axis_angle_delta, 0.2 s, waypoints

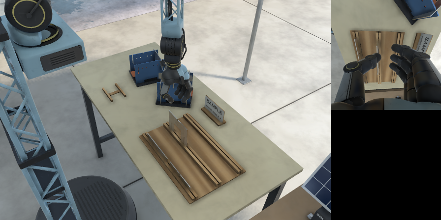R 522 -174 1062, 8 0 -100, 100 -5 8, 24, tips 0 -25 175, 30 23 178, 0 23 178, -30 23 178. Camera -106 -1020 1940, 41 61 -67, 83 -56 0

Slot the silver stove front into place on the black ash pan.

position: -2.7 -6.1 -4.2; rotation: -0.58 0.40 0.71 0.7; gripper: 2.5; thumb: 0.0 -0.1 0.0; index: 0.0 0.1 0.0; middle: 0.0 0.0 0.0; ring: 0.0 0.0 0.0
